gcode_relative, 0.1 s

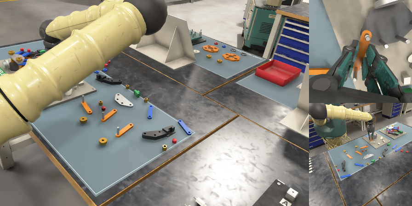R 665 -59 59, 0 0 -100, 86 51 0, 17. Base. Camera -188 -677 648, 82 19 -54, 28 -95 9

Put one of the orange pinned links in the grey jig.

G91 G1 X0.1 Y0.1 Z-1.5 A0.0 B0.0 C0.0 S0.1
